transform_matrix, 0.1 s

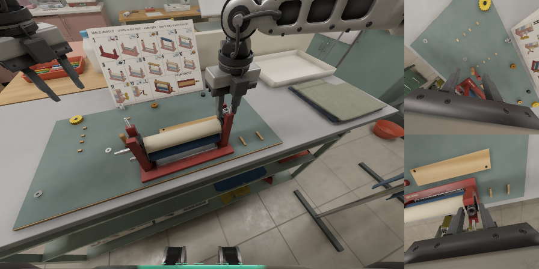R 424 -67 1044, 0 0 -100, 34 -94 0, 34. L 431 332 1107, 1 -1 -100, 86 -50 1, 50. Base. Head 0 50. Camera 116 0 1310, 64 0 -77, 0 -100 0
right matrix: 0.940 0.341 0.003 0.424 0.341 -0.940 0.001 -0.067 0.003 0.000 -1.000 1.044; gripper: 0.034
left matrix: 0.505 0.863 0.011 0.431 0.863 -0.505 -0.006 0.332 0.000 0.013 -1.000 1.107; gripper: 0.050
base: 0.000 0.000 0.000
head: -0.001 0.873

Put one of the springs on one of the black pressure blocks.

right matrix: 0.942 0.337 0.002 0.428 0.337 -0.942 0.001 -0.074 0.002 0.000 -1.000 1.061; gripper: 0.039
left matrix: 0.289 0.956 0.043 0.461 0.957 -0.288 -0.036 0.338 -0.022 0.052 -0.998 1.079
